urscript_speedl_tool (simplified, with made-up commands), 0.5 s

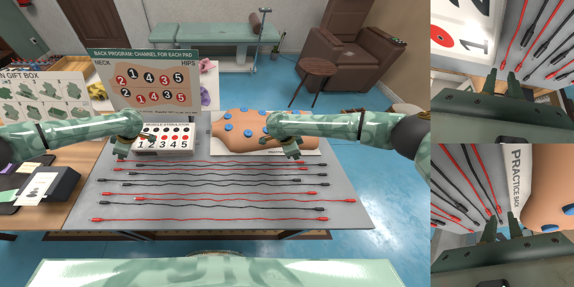R 324 536 356, 58 82 0, -1 1 100, 24. L -376 535 357, -51 86 -1, 1 -1 -100, 24. Base. Head 0 53. Camera 592, 0 80 61, 100 0 0

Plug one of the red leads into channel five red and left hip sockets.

right: speedl(in_tool([0.005, 0.000, 0.007, 0.00, 0.00, 0.00]), a=5)
right: rq_move(199)
left: speedl(in_tool([0.004, 0.001, 0.007, 0.00, 0.00, 0.00]), a=5)
left: rq_move(198)
set_base([0.000, 0.000, 0.000])
set_head([0.00, 0.00])
